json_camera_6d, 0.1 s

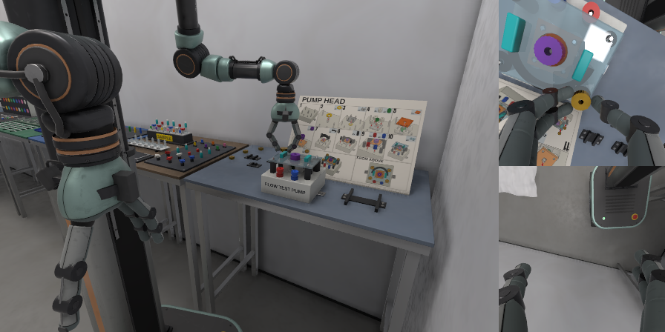R -168 129 337, 1 94 35, 23 -35 91, 126, tips 0 -75 146, 12 74 147, -12 74 147. L 115 -64 877, 1 94 35, -99 -5 16, 22, tips 0 20 145, 12 -18 146, -12 -19 146. Base. Camera 374, -2 -94 -35
{"right": {"position": [-0.168, 0.129, 0.337], "rotation": [-0.972, -0.069, 0.223, 0.233, -0.347, 0.909], "gripper": 0.126, "thumb": [0.000, -0.075, 0.146], "index": [0.012, 0.074, 0.147], "middle": [-0.012, 0.074, 0.147]}, "left": {"position": [0.115, -0.064, 0.877], "rotation": [-0.163, 0.349, -0.923, -0.987, -0.048, 0.156], "gripper": 0.022, "thumb": [0.000, 0.020, 0.145], "index": [0.012, -0.018, 0.146], "middle": [-0.012, -0.019, 0.146]}, "base": [0.000, 0.000, 0.000]}

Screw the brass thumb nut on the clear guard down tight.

{"right": {"position": [-0.168, 0.129, 0.337], "rotation": [-0.972, -0.070, 0.223, 0.233, -0.347, 0.908], "gripper": 0.126, "thumb": [0.000, -0.075, 0.146], "index": [0.012, 0.074, 0.147], "middle": [-0.012, 0.074, 0.147]}, "left": {"position": [0.115, -0.064, 0.876], "rotation": [0.313, 0.329, -0.891, -0.950, 0.119, -0.290], "gripper": 0.023, "thumb": [0.000, 0.021, 0.145], "index": [0.012, -0.020, 0.146], "middle": [-0.012, -0.019, 0.146]}, "base": [0.000, 0.000, 0.000]}
